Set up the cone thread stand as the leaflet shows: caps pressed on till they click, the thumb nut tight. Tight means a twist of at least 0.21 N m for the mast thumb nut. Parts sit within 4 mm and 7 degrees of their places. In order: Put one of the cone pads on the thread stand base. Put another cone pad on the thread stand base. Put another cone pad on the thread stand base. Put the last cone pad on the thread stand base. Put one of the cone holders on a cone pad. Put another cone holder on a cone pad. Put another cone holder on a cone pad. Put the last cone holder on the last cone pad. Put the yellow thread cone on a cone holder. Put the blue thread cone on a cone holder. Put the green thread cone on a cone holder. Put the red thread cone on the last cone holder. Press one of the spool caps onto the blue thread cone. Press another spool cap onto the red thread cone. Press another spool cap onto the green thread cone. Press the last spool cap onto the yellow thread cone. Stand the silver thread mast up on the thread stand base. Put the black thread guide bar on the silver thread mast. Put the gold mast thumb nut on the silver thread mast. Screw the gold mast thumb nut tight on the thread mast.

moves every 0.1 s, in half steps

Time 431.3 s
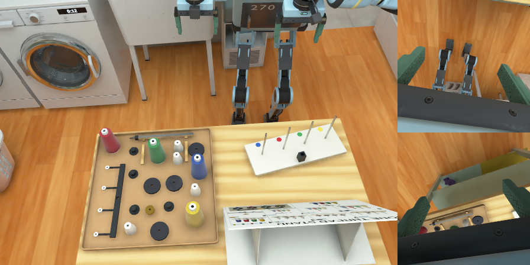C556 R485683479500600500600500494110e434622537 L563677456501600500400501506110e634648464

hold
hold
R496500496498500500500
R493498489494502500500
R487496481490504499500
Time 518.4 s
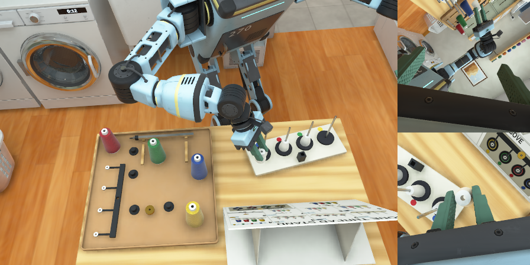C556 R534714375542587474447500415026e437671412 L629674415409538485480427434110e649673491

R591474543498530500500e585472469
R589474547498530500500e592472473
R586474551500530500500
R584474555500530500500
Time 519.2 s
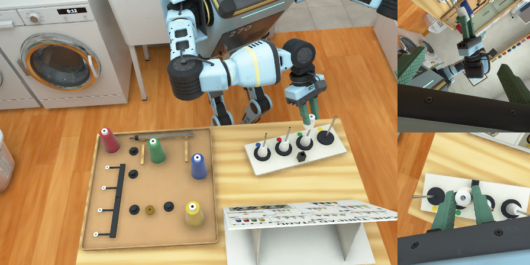C556 R571703398527586457416500446026e482660406 L629674415409538485480427434110e649673491

R577474562500528500500
R580480560498530500500
R574492558498530500500
R549514540498526498500
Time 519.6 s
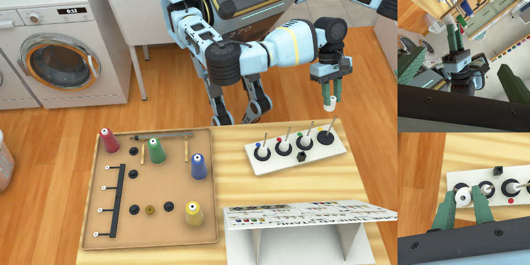C556 R588699412516587453406499466026e507656414 L629674415409538485480427434110e649673491

R523534520500520498500
R506528504500512498500
R500512500
hold
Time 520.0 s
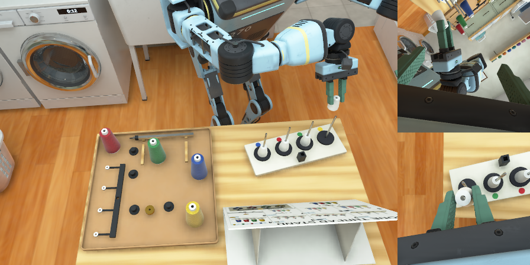C556 R591704414512586451403500476026e512658416 L629674415409538485480427434110e649673491

hold
R506500480502500500500
R511502463504500498500
R509508465
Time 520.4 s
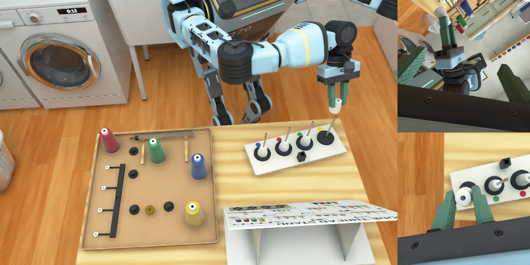C556 R592704410512587452403501476026e512659416 L629674415409538485480427434110e649673491

R506516476
R503520490500500500500
R502526498
R502542500e498514498
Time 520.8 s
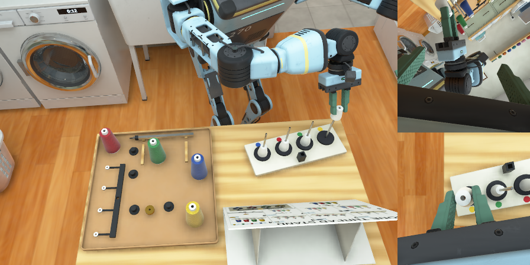C556 R593708407513587453403501476026e512662415 L629674415409538485480427434110e649673491

R500560500
R500578500
R500592498
R500584498
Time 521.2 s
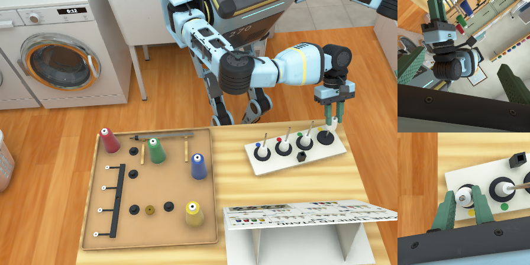C556 R593722407512587453403501476025e512669415 L629674415409538485481427434110e649673491

R498574500
R498556498
R500538498
R500518498
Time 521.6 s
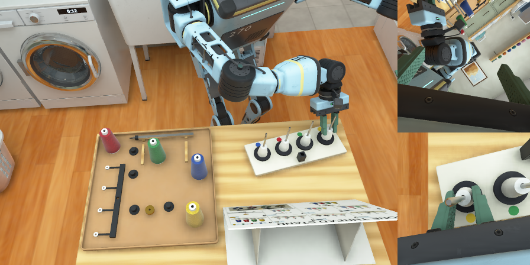C556 R593737407513587453403501477025e513676415 L629674415409538485480427434110e649673491

hold
hold
R500500500500500500521
hold
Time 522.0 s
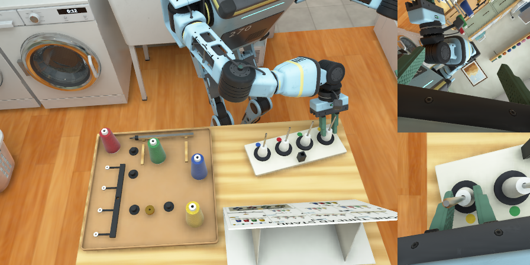C556 R593738407513587453403501477036e513677415 L629674415409538485480427434110e649673491

hold
R500500500
R498496502
R495480518
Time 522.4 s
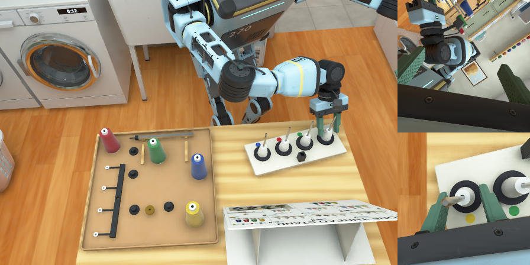C556 R593737408512587453403501477046e513677415 L629674415409538485480427434110e649673491

R491456533
R494428532
R493408517498500502516
R486402501e486440497
